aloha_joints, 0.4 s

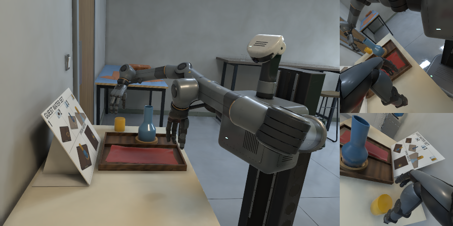R joints 85 113 -123 52 -15 81 76, 367 -687 126, 0 -1 -100, 76 65 -1, 88, tips 16 -6 123, 28 99 125, 6 99 125, -13 40 67. L joints 96 46 -66 124 114 -66 -13, 346 -91 170, 6 17 -98, 35 92 18, 73, tips 17 -2 124, 28 -91 125, 6 -92 124, -17 -91 121. Torso joints 528. Base. Camera 850 667 543, -49 -82 -28, -87 49 9
[1.675, 0.811, -1.149, 2.172, 1.987, -1.149, -0.224, 0.76, 0.017, -0.002, 0.124, 0.028, -0.091, 0.125, 0.006, -0.092, 0.124, -0.017, -0.091, 0.121, 1.476, 1.977, -2.154, 0.914, -0.268, 1.415, 1.322, 0.92, 0.016, -0.006, 0.123, 0.028, 0.099, 0.125, 0.006, 0.099, 0.125, -0.013, 0.040, 0.067, 0.528, 0.000, 0.000, 0.000]

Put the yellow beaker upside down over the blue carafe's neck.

[1.675, 0.811, -1.149, 2.171, 1.987, -1.149, -0.225, 0.76, 0.017, -0.003, 0.124, 0.028, -0.091, 0.125, 0.006, -0.092, 0.124, -0.017, -0.091, 0.121, 1.404, 1.958, -2.224, 0.951, -0.153, 1.346, 1.229, 0.92, 0.017, -0.006, 0.123, 0.028, 0.099, 0.125, 0.006, 0.099, 0.125, -0.013, 0.040, 0.067, 0.528, 0.000, 0.000, 0.000]
